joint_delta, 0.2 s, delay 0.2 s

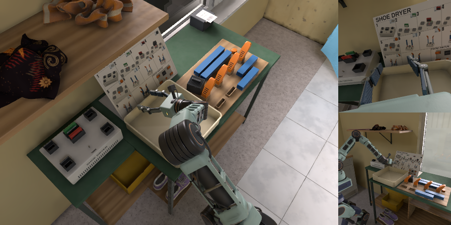R joints -6 47 -49 113 127 66 50, 657 -205 162, 89 12 -44, 14 -99 -1, 85. Torso joints 313. Base. Camera 148 240 1095, 35 -41 -84, -76 -65 0

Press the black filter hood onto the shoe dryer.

R641561486398407596530500 B500500500
